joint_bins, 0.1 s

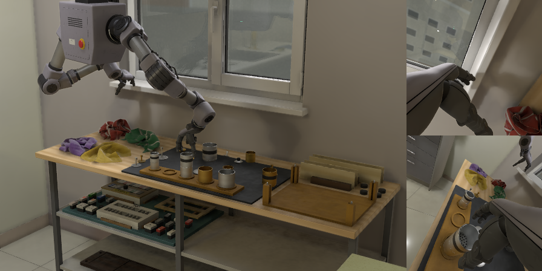R joints -39 64 112 94 -55 -90, 209 -398 143, 0 0 -100, 1 100 0, 84, tips 14 -3 125, 25 96 126, 5 96 126, -11 40 66, -27 38 59. L joints -22 24 139 155 72 -163, 380 337 285, 21 55 -81, -94 -10 -31, 96, tips 15 12 123, 26 -105 124, 5 -106 125, -16 -106 122, -40 -102 103. Torso joints 646. Base. Camera -1397 -2357 970, 63 72 -28, 76 -65 1

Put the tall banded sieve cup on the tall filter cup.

139 120 132 118 118 141 224 128 128 128 128 128 128 128 128 128 128 128 128 128 128 128 128 128 128 128 128 128 255 128 128 128 128 128 128 128 128 128 128 128 128 128 128 128 128 128 128 128
